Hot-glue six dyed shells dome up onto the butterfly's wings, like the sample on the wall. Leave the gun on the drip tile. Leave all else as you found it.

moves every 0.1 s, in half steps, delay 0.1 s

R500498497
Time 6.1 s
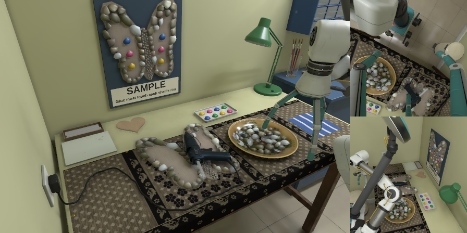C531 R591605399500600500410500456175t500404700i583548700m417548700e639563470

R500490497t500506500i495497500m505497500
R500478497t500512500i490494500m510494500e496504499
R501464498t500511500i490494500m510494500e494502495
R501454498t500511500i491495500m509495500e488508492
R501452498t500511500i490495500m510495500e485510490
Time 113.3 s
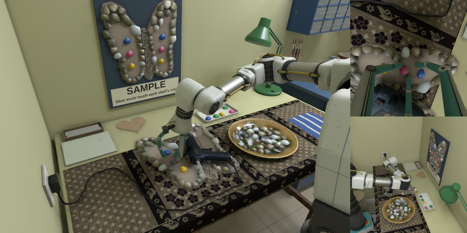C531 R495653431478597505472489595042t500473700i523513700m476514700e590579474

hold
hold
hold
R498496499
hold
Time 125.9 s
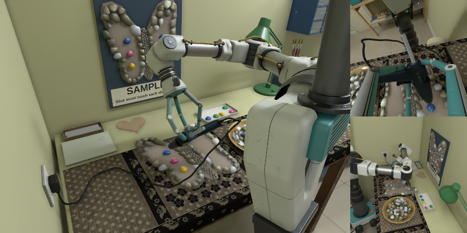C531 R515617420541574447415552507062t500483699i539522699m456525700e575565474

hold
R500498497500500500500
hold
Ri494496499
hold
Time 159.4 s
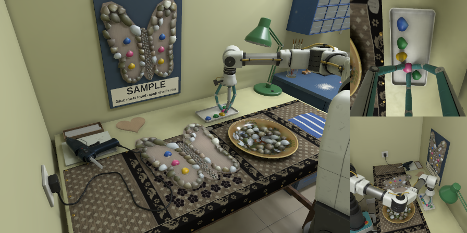C531 R565656529500600500502500600021t500481699i515509699m486508699e643572480

R480496499500552500500
R481496497500550500500e480500501
R481498497500552500500
R483496498501552498500
R482498500501552498500
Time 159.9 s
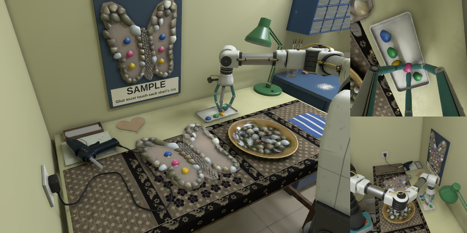C531 R561656529501600499541501591021t500481699i515509699m486508699e639573480

R480496499500550500500
R481498497502550501500
R483496498502548501500
R489498498500536500500
R494496495500518500500
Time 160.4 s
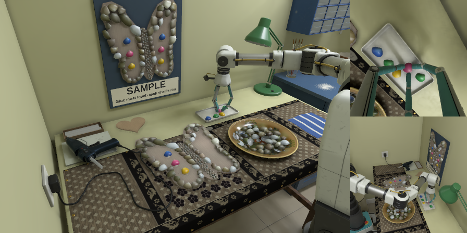C531 R558656529500600499567500574022t500481699i515509699m486508699e636574480

R503498484500492500500
R512496474500476500500t500501501
R515496471t500500501i501500500m499501500
R513496472500494500500t500498500i502501500m497502500
R508498475498500499500t500494500i506504500m492504500
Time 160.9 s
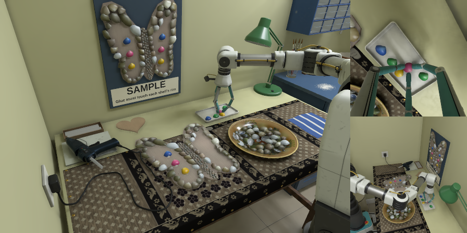C531 R559656526500600499564500577022t500481700i515509699m486508699e638574480

R507496477497500497500t500499500i502501500m497502500
R507496480494494498500t500495500i505503500m495503500e499494502
R508494481491492495500t500495500i505502500m496503500
R509494484487488494500i504502500
R506492487482488490500m498501500
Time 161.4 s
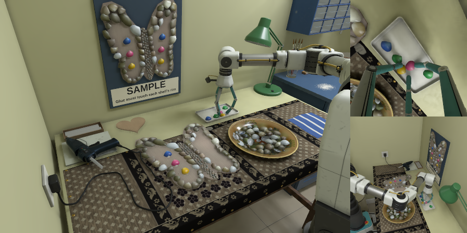C531 R561655522503600495562502579041t500473700i524513700m477514699e639573480

R505492488479490490500
R502492491478492489500
R503492490479492490500
R503494490481492492500
R503494490487494494500
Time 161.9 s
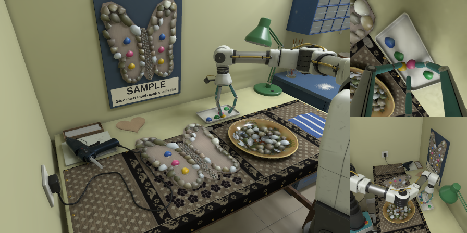C531 R562655519510598482557509582042t500473700i524514700m476514699e633573481

R505496491493494496500
hold
R502496494500498500500
hold
hold
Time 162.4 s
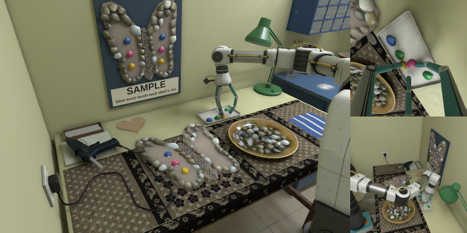C531 R563654518512597478555512583042t500473700i524514700m476514699e630573481

hold
R501488498
R501478498
R500470497
R500472497
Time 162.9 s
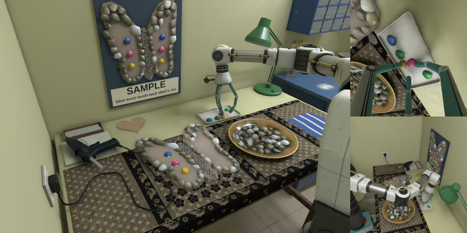C531 R563653518512597478555512583042t500473700i524514700m476514699e630573481

R500480497
R500488497
hold
hold
R500496497
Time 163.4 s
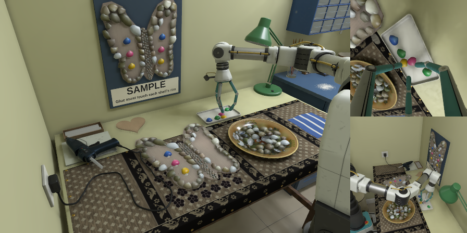C531 R563650518512597478555512583042t500473700i524514700m476514699e630571481

hold
hold
R500496497504504501500t500503500i497499500m502499500
R498496496509510502500t500505500i496498500m504497500
R497494497513518503500t500505500i496497500
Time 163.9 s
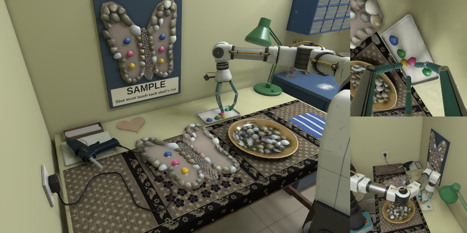C531 R563650518511597479556511582039t500475700i522513700m478513699e631571481

R495494496518526507500t500504499i496497499m504498499
R493492496522530508500t500511497i487492496m513493496
R493492496523534510500t500500501i499500500m501500500
R493492496522532508500t500496502e541496495
R493494496520530507500t500495501i506504502
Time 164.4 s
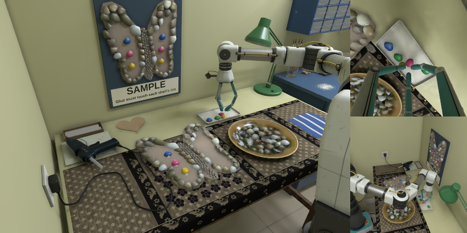C531 R561649519504599491570504572022t500482699i514508698m485509698e638571481

R495496496516524506500m498501501
R494496495512518505500
R498496496
hold
hold
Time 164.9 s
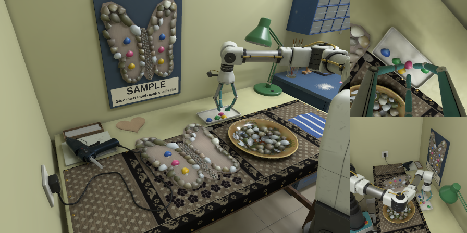C531 R560649519500600500579500561029t500479699i518511699m482511700e643571480

hold
R500512497503504500500
R500526497503506500500
R501534496
R501530496500504500500
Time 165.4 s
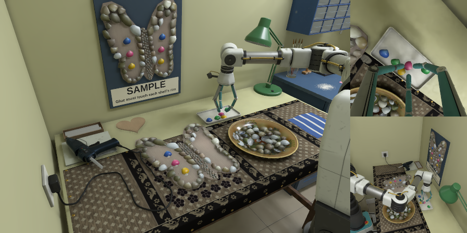C531 R560651519500600501580500560029t500479699i518511699m482511700e644572480

R500522497
R500514497
R500508497
hold
R500500497
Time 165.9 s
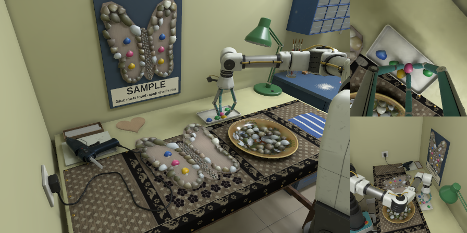C531 R560656519500600500581500558029t500479699i518511699m482511700e643574480

Rt500502500i498499500m503498500
Rt500501500i499499500m502499500
Rt500501500i499499500
Ri499499500m502499500
Rt500501500
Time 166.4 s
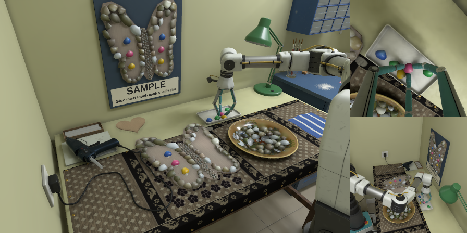C531 R560656519500600500581500558026t500480699i517510699m484510700e643574480

Rm500499500
R500498497500498500500i499499500m501499500
R500498503500488500500i500500501m499501500
R500498506500476500500m499501500
R499496510500466500500
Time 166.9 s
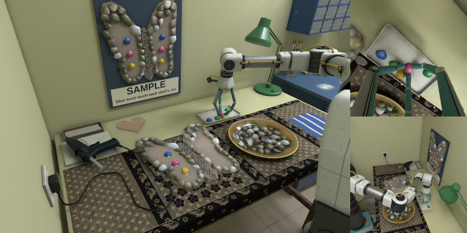C531 R560656520500600500579500561024t500481699i516509700m485509700e643574480

R500496513500458500500
R500496513500454500500i500500499
R499498510500452500500i500500499e493494502
R499498507502452501500
R500496506502452501500
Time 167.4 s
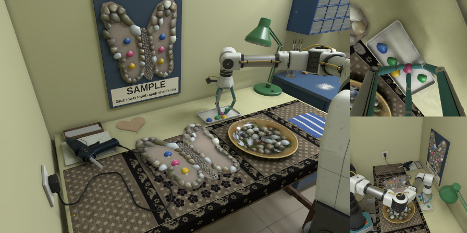C531 R560656522500600500558500582024t500481699i516509699m484509700e642574480

R500496506502452501500
R502496507500452500500
R501498508500452500500
R499496507501452498500
R499496507501452498500
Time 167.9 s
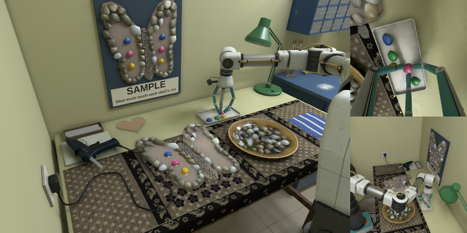C531 R560656524499600500528500596024t500481699i516509699m484509700e642573480

R499496507500452500500
R501498508500452500500
R500498506500454500500e493494502
R500498503500466500500
Rt500497500i503502500m497502500
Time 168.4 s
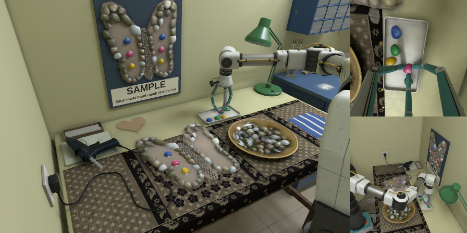C531 R560656526500600500495500600024t500481699i516509699m484509700e640573480

R500496500
R501494498
R500486497t500499500i501501500
R500478497
R500468497
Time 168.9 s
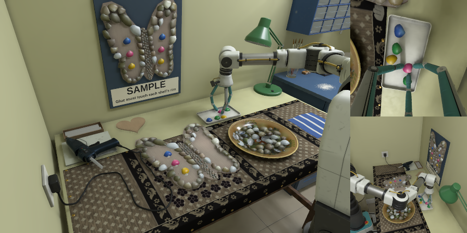C531 R560655526500600500489500599031t500478699i519511699m481511700e640572480

R500462497
R500468497
hold
hold
hold
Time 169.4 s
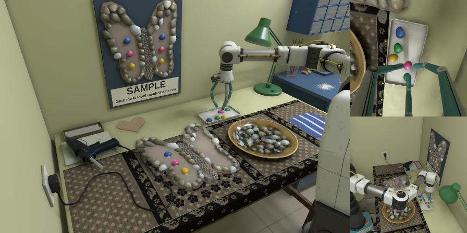C531 R560650526500600500490500599031t500478699i519511699m481511700e641570481

hold
hold
R501496493500506500500t500499500i501500500m499501500
R500496487500514500500
R503496481500524500500
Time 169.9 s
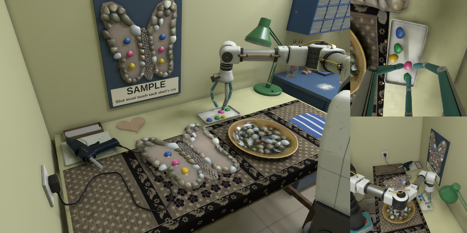C531 R560650526500600500491500600033t500477699i519511699m480512700e641570481

R502494476500532500500
R502494473501540498500
R503494469501544498500
R503496469500548500500
R505494467500548500500
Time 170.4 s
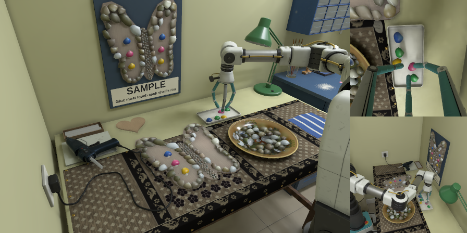C531 R560649521500600500515500599033t500477699i520511699m480512700e643570480

R503494466500548500500
R502494467500548500500e513496498
R502494470500544500500
R502494473500538500500
R503496479500530500500
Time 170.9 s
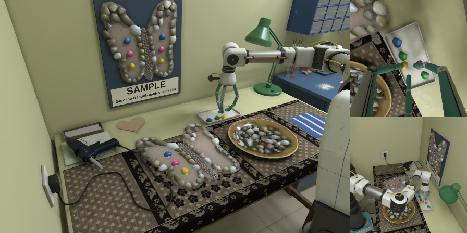C531 R561649516500600500546500589033t500477699i520511699m480512700e646570480

R502496483500522500500
R500496487
hold
hold
hold
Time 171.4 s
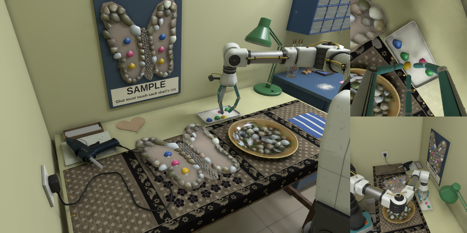C531 R561649513500600500557500582033t500477699i520511699m480512700e647570479

hold
R500512497500502500500
R498526499
R498534499498502499500
R500530497
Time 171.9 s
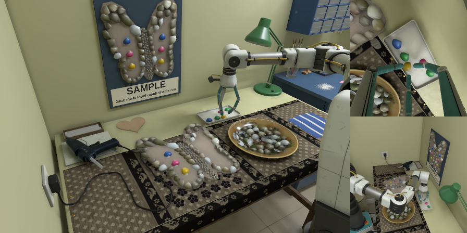C531 R561652513500600500558500582033t500477699i520511699m480512700e647571479

R500522497
R501516498
hold
hold
hold
